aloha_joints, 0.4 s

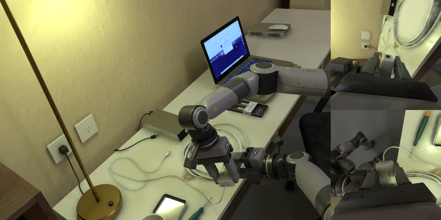R joints 93 35 -86 72 -70 102 -20, 488 -208 128, -28 21 -94, 81 -47 -35, 46. L joints 91 -19 -109 78 -163 53 10, 469 -261 117, 72 -60 -34, -27 21 -94, 46. Torso joints 241. Camera 616 358 780, -1 -83 -56, -98 13 -18
[1.593, -0.327, -1.907, 1.364, -2.852, 0.916, 0.172, 0.49, 1.614, 0.612, -1.498, 1.248, -1.216, 1.773, -0.345, 0.49, 0.241]

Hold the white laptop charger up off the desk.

[1.594, -0.325, -1.907, 1.367, -2.852, 0.917, 0.173, 0.06, 1.616, 0.612, -1.498, 1.247, -1.215, 1.775, -0.344, 0.38, 0.240]
